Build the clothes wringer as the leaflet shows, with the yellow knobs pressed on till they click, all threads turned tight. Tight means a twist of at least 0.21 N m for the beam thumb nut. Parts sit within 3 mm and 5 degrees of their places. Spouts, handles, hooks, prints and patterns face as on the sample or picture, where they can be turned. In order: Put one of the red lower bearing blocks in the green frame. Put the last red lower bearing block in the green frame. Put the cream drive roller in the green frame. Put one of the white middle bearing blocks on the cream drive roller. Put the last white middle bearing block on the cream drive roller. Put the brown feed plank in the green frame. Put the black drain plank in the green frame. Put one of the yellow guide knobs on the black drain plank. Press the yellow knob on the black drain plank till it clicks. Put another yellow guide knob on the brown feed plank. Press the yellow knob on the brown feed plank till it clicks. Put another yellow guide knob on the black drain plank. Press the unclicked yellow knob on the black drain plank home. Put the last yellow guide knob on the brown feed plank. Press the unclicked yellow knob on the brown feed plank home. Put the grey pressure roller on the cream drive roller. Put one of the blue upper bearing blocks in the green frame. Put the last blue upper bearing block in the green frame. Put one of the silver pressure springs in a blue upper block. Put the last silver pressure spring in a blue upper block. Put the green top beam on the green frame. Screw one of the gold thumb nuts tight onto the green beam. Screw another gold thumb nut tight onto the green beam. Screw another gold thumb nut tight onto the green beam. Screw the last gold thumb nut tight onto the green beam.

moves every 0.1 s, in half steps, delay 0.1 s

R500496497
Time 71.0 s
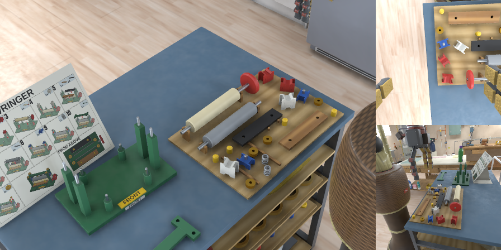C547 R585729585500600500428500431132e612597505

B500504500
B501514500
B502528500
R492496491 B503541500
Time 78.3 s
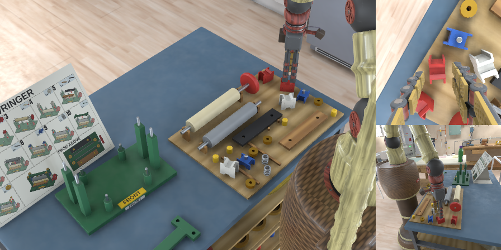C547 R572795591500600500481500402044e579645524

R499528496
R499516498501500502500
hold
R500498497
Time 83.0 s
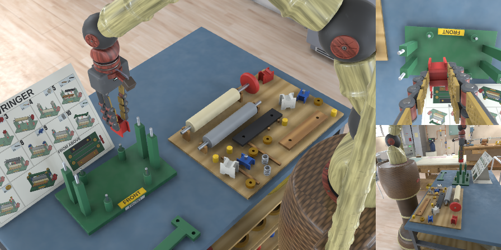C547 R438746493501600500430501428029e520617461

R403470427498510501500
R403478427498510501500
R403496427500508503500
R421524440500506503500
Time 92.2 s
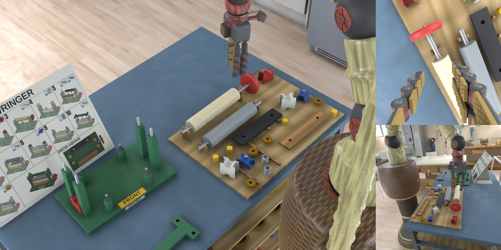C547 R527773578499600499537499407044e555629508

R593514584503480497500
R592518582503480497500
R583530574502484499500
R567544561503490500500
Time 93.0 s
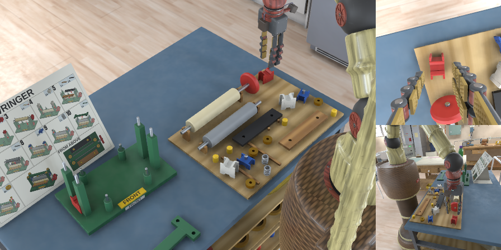C547 R556788604499600499555500416044e571648526

R499498496502500499500
hold
hold
hold
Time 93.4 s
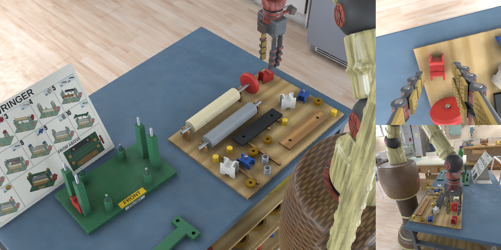C547 R555789604500600500555500416044e570650527

hold
R495498494
hold
R496496495
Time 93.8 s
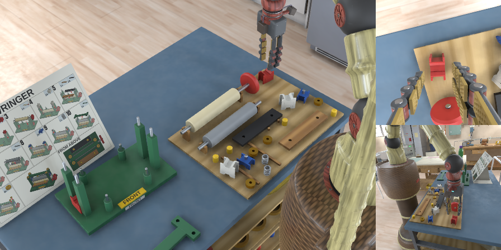C547 R555789604500600500555500416044e570650527

hold
hold
R500500497
R500512497
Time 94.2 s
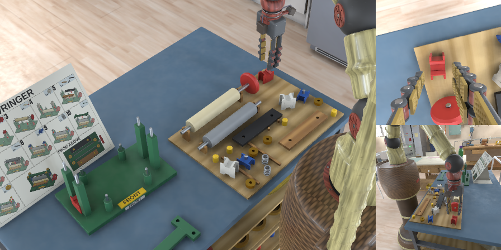C547 R555789604500600500555500416044e570650527

R500528497500498500500
R499536496
R499536498
R500528497502498499500
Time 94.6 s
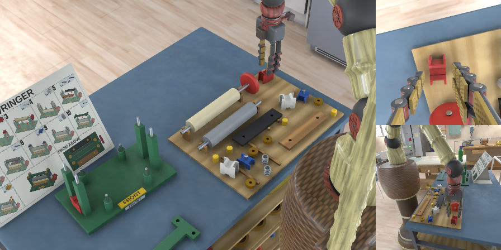C547 R555796604500600499555500417044e570654529

R499518496
R499506496
hold
hold
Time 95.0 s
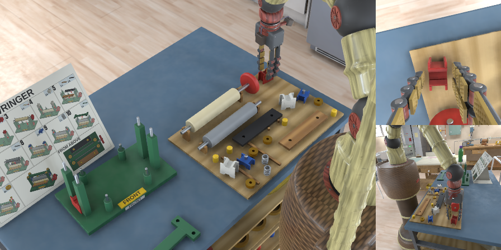C547 R555800604501600500556500417044e569657530

hold
R500496497500500500477
hold
hold
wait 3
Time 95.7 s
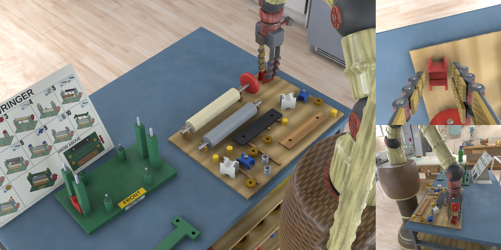C547 R555800604501600500556500417038e569657530

hold
hold
hold
hold
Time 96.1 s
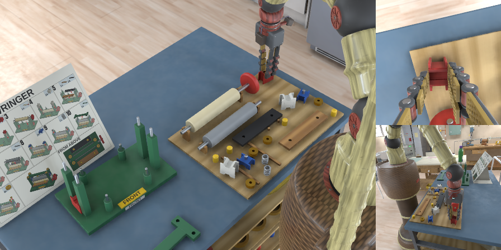C547 R555800604501600500556500417029e569657530

R500494497
R500482497
R500466497
R499442496
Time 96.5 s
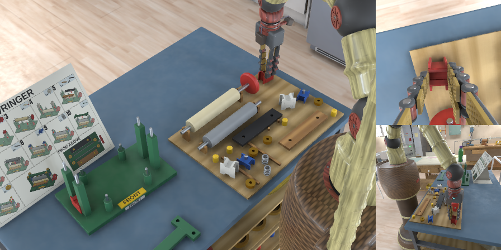C547 R555799604501600500556500417029e569656529

R495422491
R477406478500506500500
R454406455498514501500
R430422436498520501500
